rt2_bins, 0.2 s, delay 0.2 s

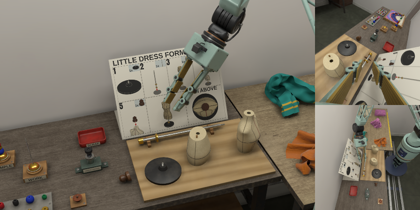R 711 -131 164, 24 58 -78, 97 -22 14, 38. Camera -20 800 1009, 53 -61 -59, -77 -63 -4

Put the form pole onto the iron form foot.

0 122 130 109 137 133 105 199
